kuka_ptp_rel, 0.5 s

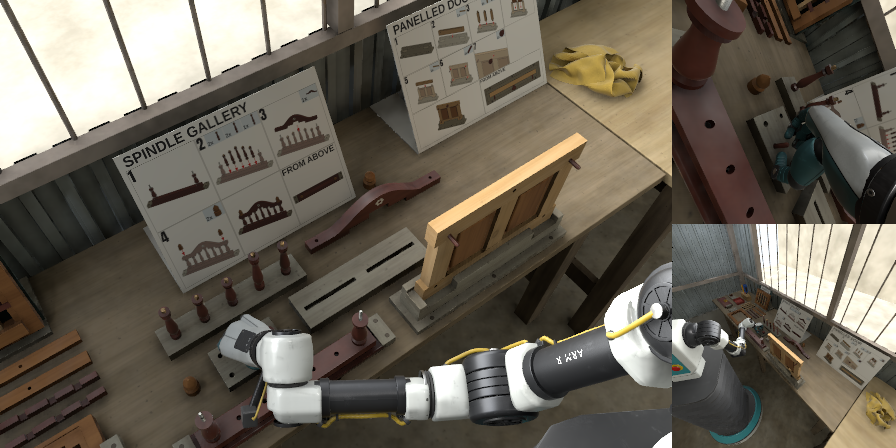R joints 18 8 73 -23 -65 29, 514 -385 31, -12 -23 -97, 87 -50 1, 12, tips 18 28 106, 18 67 108, 6 43 75, -10 40 66, -22 39 59. Torso joints 426. Base. Camera 392 51 1051, -4 -57 -82, -100 8 0

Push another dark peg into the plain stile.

PTP_REL {A1 0.35, A2 -0.07, A3 -0.68, A4 -0.13, A5 0.31, A6 0.12}
GRIP(7.9)
SET_thumb({thumb_x -0.2, thumb_y 5.0, thumb_z 0.2})
SET_index({index_x 0.8, index_y -5.8, index_z 0.2})
